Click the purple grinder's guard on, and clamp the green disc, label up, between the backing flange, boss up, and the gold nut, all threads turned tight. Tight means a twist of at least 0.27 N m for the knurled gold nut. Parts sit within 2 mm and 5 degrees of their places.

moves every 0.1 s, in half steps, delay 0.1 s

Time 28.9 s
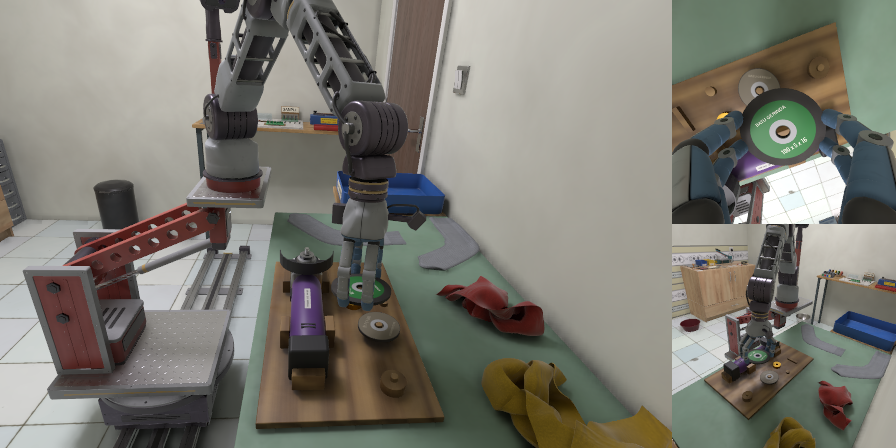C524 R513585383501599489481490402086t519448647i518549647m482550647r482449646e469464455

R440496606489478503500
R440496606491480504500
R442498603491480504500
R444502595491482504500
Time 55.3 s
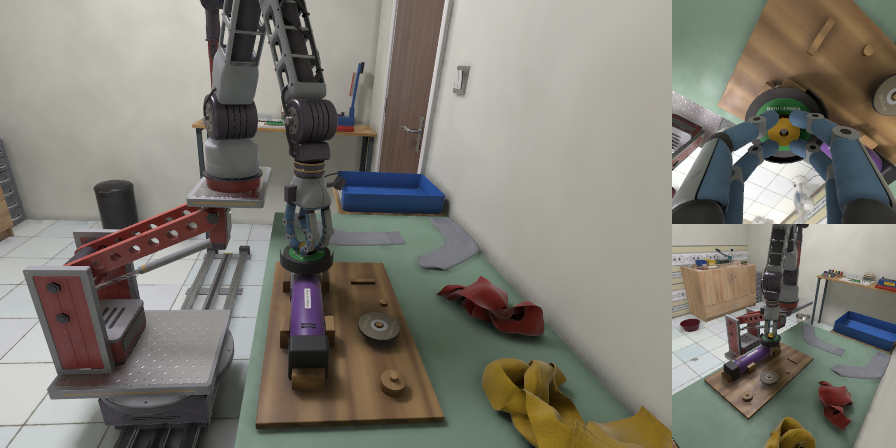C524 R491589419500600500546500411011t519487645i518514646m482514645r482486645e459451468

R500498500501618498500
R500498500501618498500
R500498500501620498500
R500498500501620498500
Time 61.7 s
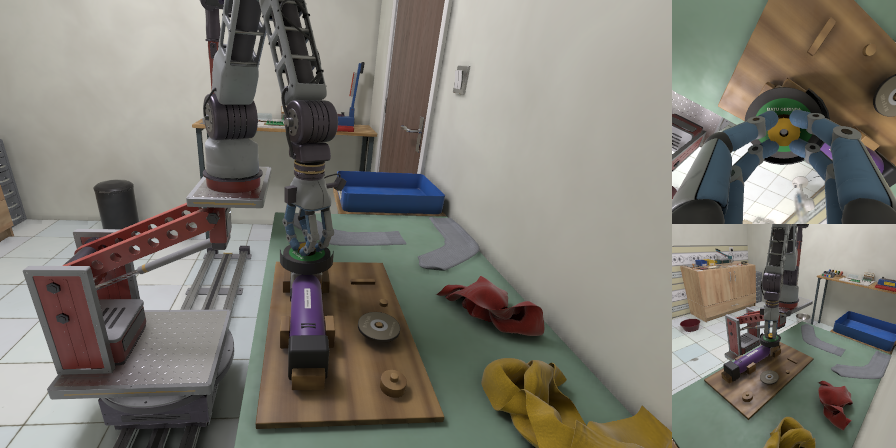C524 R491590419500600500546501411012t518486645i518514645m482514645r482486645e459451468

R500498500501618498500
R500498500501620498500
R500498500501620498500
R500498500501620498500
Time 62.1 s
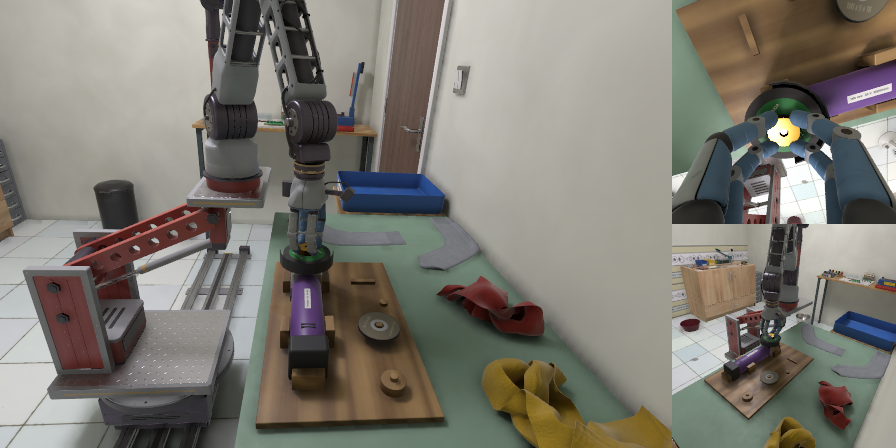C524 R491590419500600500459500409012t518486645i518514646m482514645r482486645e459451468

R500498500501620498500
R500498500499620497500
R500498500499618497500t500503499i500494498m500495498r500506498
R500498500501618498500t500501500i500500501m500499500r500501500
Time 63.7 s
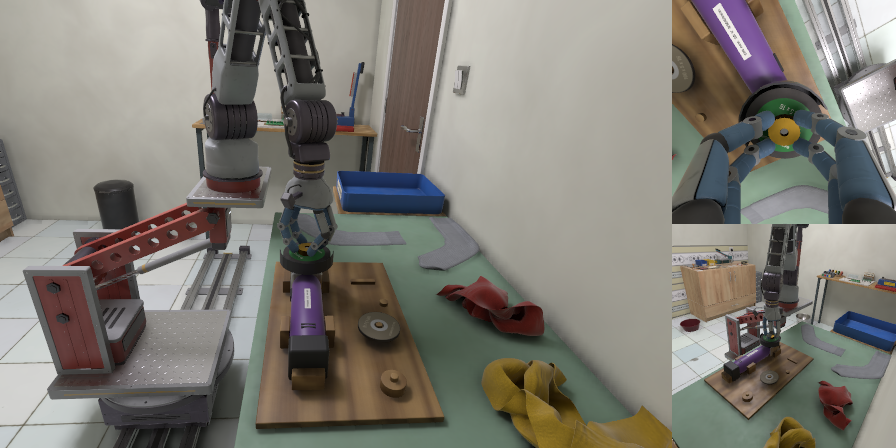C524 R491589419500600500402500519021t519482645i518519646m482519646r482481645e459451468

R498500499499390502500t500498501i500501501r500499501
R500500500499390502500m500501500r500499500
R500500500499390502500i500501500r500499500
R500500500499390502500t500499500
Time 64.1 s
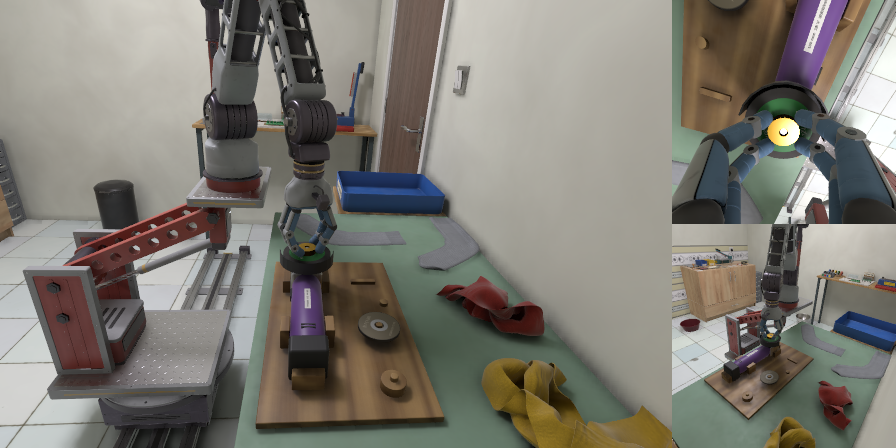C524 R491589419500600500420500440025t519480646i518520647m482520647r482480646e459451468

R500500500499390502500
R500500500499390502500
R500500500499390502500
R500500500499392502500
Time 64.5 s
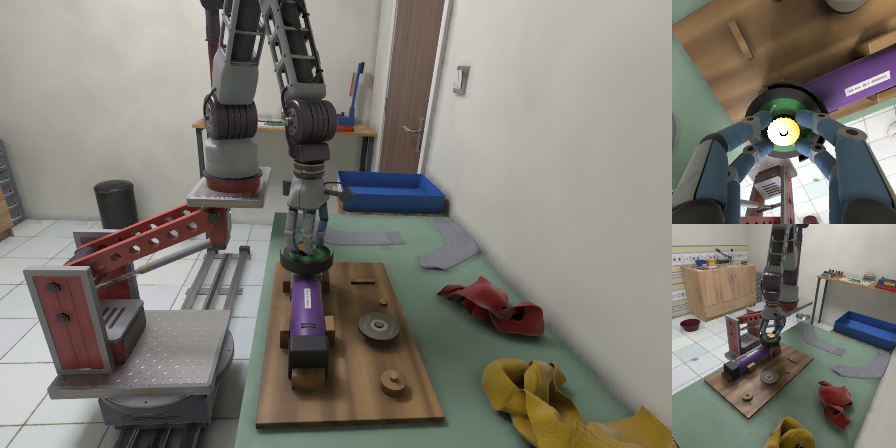C524 R491589419500600500490500401026t519479646i518521647m482521646r482479646e459451468

R500500500499392502500
R500500500499390502500
R500500500499390502500
R500500500499390502500
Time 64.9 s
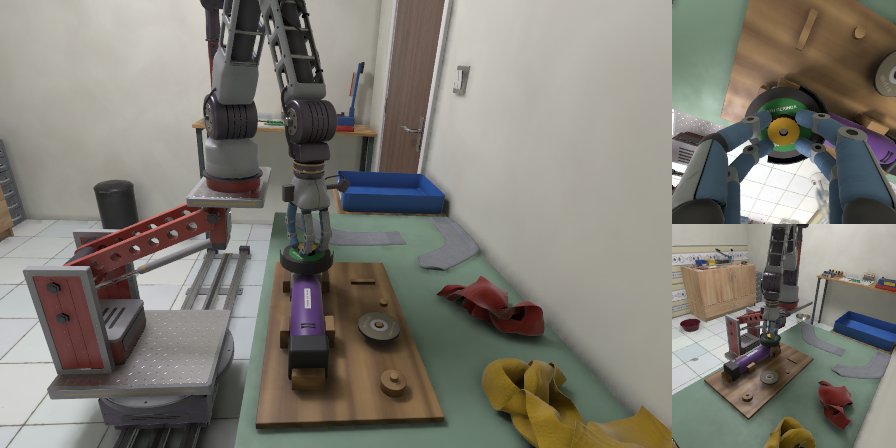C524 R491589419500600500566500425026t519479646i518521647m482521646r482479646e459451468

R500500500501390503500
R500500500501390503500
R500502500499390502500
R500500500499390502500
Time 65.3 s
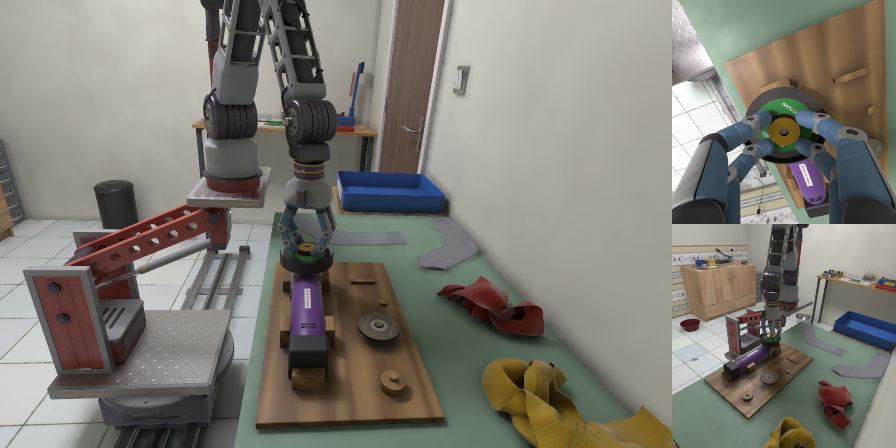C524 R491589419500600500600500498026t519479646i518521647m482521646r482479646e459451468

R500500500499390502500
R500500500499414502500t500503500i500496500m500497500r500503500
R500500500500454500500t500505500i500495500m500495500r500504500
R500500500500484500500i500495500
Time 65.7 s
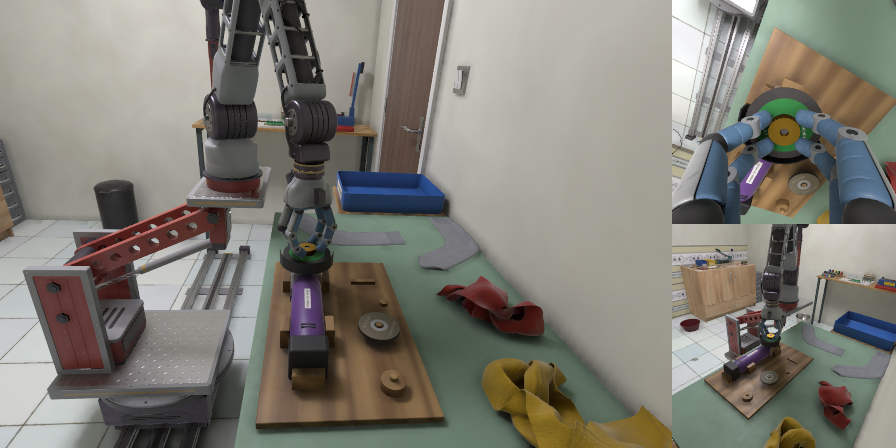C524 R491589419500600500578500562023t519480646i518520647m482520646r482480646e459451468

R500500500500496500500t500504500i500496500m500496500r500504500
R500500500t500503499i500495498m500495498r500504499
Rt500509496i500487494m500487494r500512495
Rt500514493i500479490m500479490r500520491
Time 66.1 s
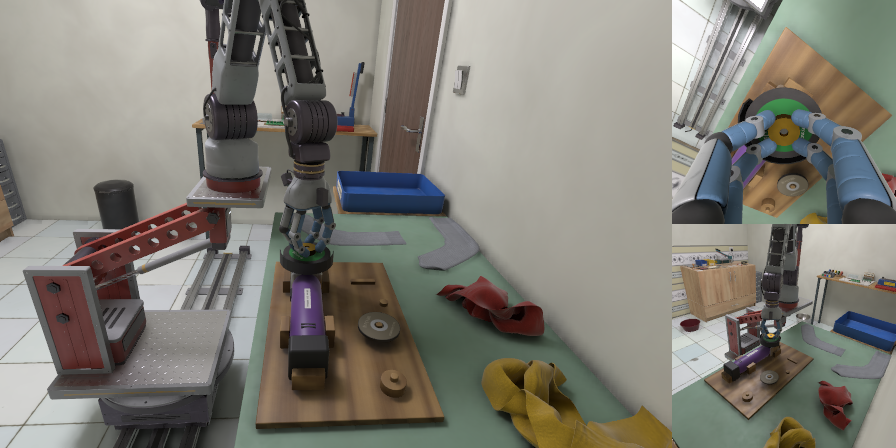C524 R491589419500600500576500566016t519484647i518516646m482517647r482484646e459451468

R500500500500528500500t500514493i500480491m500478490r500519491
R500498500501574498500r500517493
R500498500501606498500m500480491
R498498499501618498500
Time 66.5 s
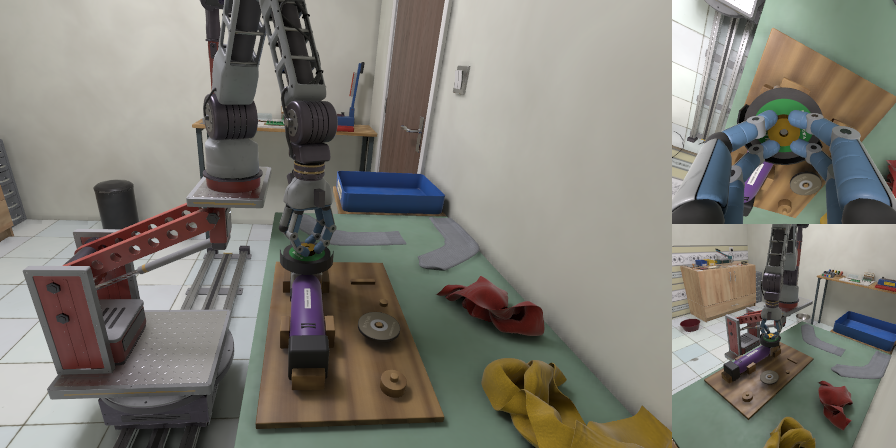C524 R491590419500600500594500534011t519486645i518513645m482515645r482487645e459451468

R500498500501620498500
R500498500501620498500
R500498500501620498500
R500498500501620498500
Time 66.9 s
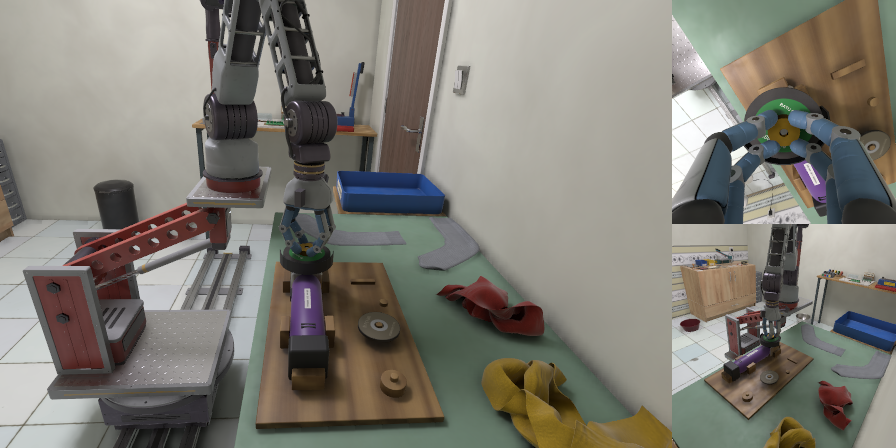C524 R491590419500600500585500448011t519486645i518513645m482515645r482487645e459451468

R500498500501620498500
R500498500501620498500
R500498500501618498500
R500498500501618498500
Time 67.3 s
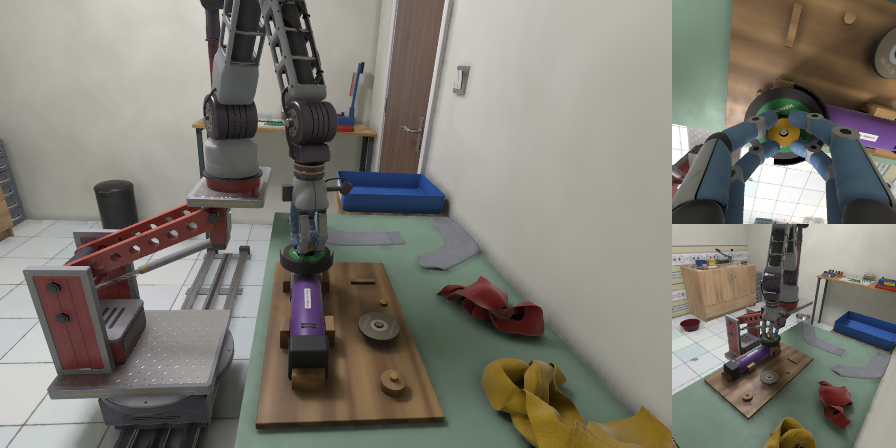C524 R491590419499600500512500401011t519486645i518513645m482515645r482487645e460452468

R500498500499620497500
R500498500499620497500
R500498500501606498500
R500498500501582498500
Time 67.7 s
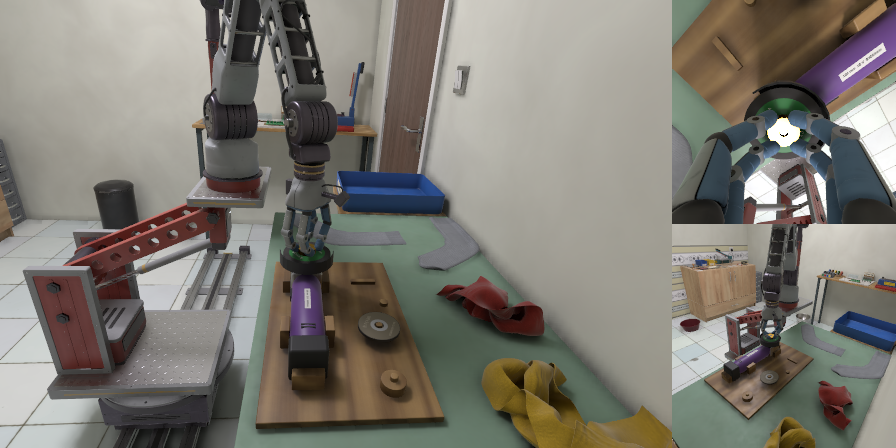C524 R491590419500600500431500427011t519486645i518513645m482514645r482487645e460452468

R500498500499564497500
R500498500499558497500i501483493m501480491r501516493
R500498500500558500500
R500498500500558500500
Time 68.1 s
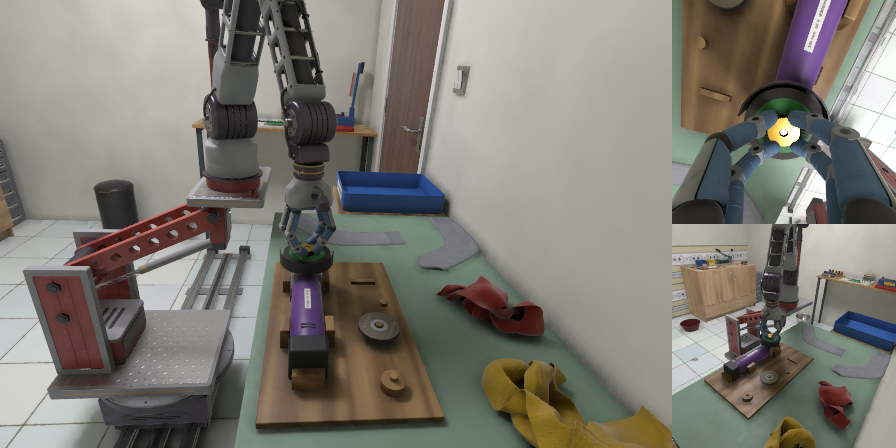C524 R491590419500600500405500469011t519486645i518512645m482514645r482487645e459452468

R500498500501558498500i500482491r500517492
R500498500501558498500
R500498500500550500500
R501498498498534499500
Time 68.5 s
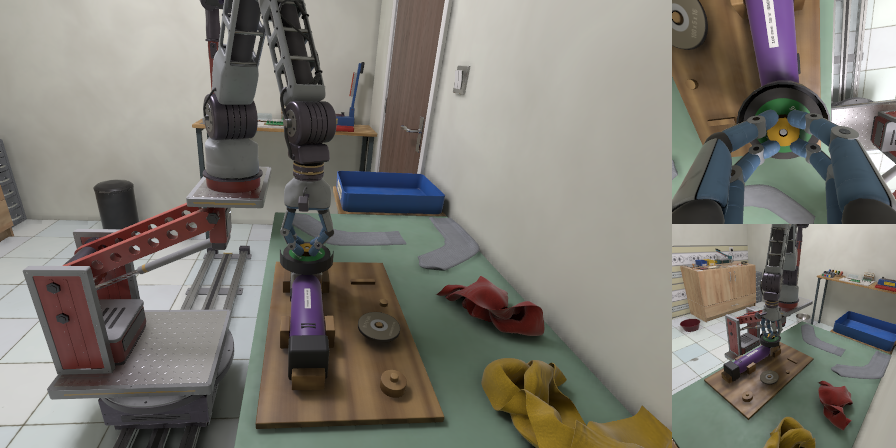C524 R491590419500600501401500510009t520487645i518512645m482514645r482487645e459452468

R500500500500488500500
hold
hold
hold
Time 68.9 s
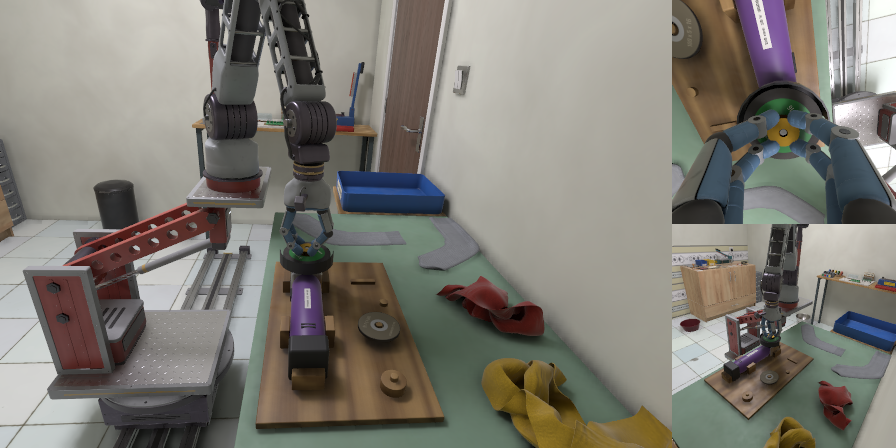C524 R491590419500600501400500508008t520488644i518512645m482514645r482487645e459452467

hold
R500498500t499509497i500484493m500483493r500516493
Rt499501499i500494497m500493496r500506497
Rt499490502i500509501m500507501r500493501
R500496500t499494502i500506502m500504502r500495502
R500488500t499491502i500510502m500508502r500492502
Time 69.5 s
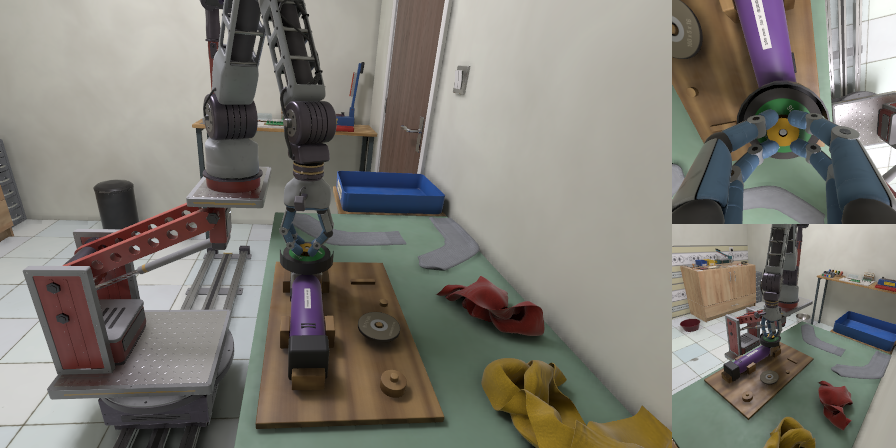C524 R491590419500600501400500509016t520483645i518515645m482516645r482484645e459451468

R500480500498498499500t499492501i500511501m500509501r500489501
R498466503495492497500t499490500i500511500m500510500r500489500
R495454509490484494500t499490500i500511500m500511500r500489500
R491450515480472490500t500493500i500508500
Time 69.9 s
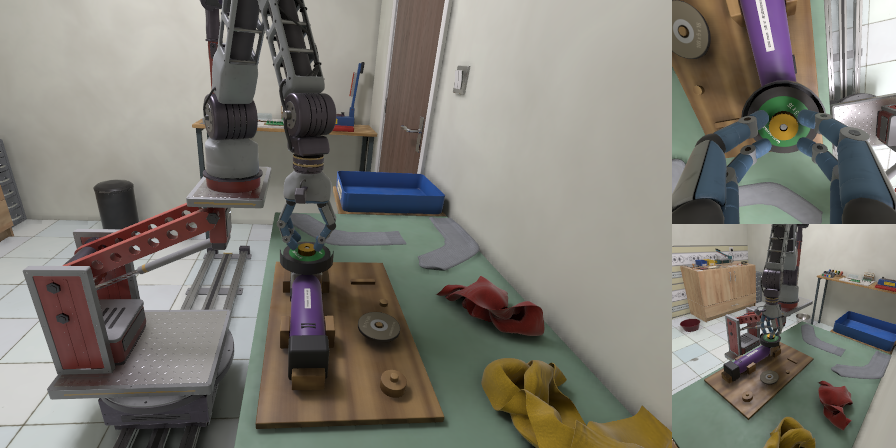C524 R490584420502600498400502504038t519473647i518527647m482526647r482473647e455447474

R488450519471462489500
R486452522464454490500m500503500
R485454524461452490500t500499500
R485456524462454493500
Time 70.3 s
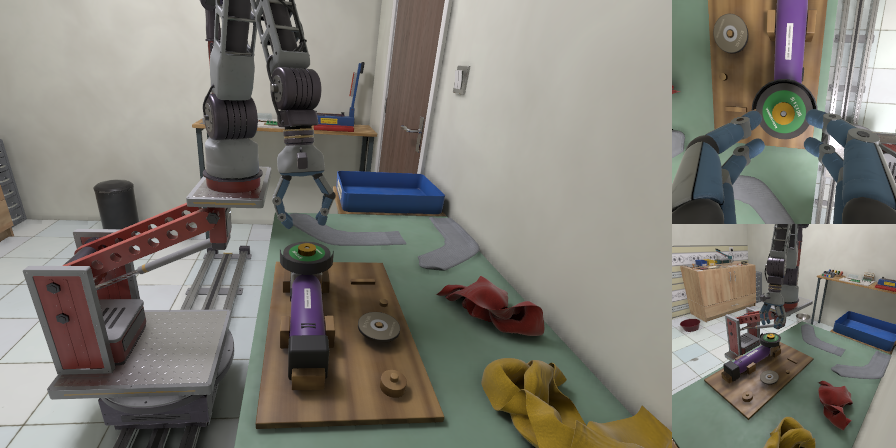C524 R488573423514597478404508473049t519468647i518533647m482532647r482468647e445439490

R487460520463460496500
R491472515471472498500
R495482509482482498500
R498492503491492499500
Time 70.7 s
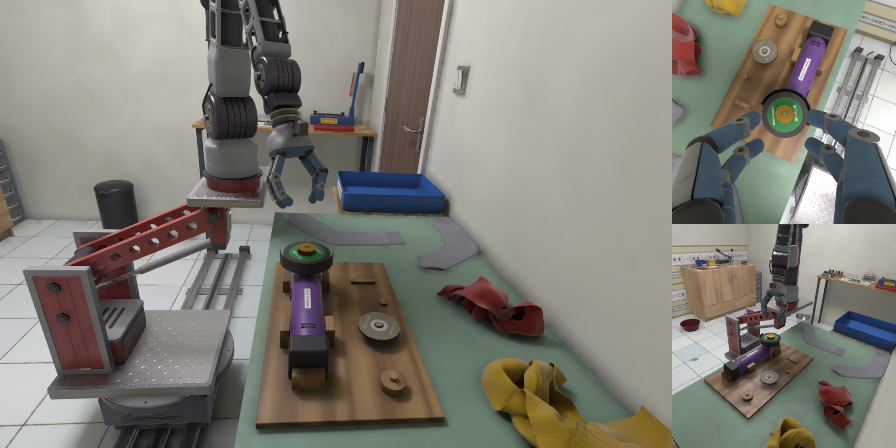C524 R486566427525588460415501448050t519467647i518533647m482533647r482468647e438436502

hold
hold
hold
hold
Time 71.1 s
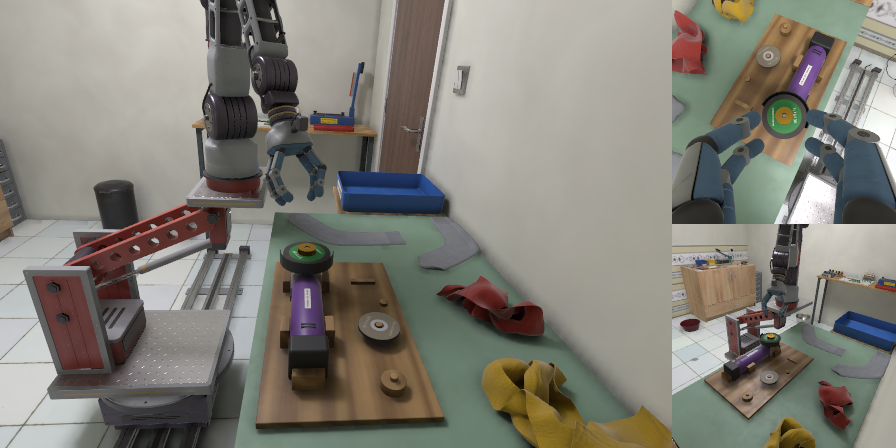C524 R486565427526587459416500446050t519467647i518533647m482533647r482468647e437436502

hold
hold
hold
hold
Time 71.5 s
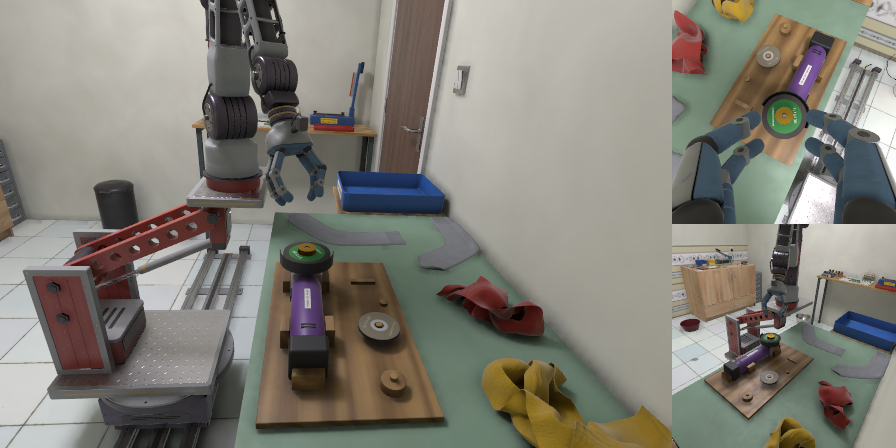C524 R486565427526587459416500446050t519467647i518533647m482533647r482468647e437436502

hold
hold
hold
hold
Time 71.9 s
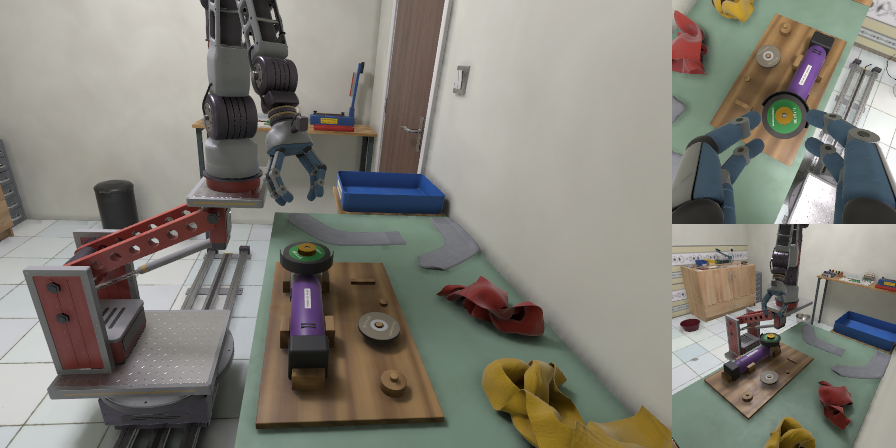C524 R486565427526587459416500446050t519467647i518533647m482533647r482468647e437436502

done
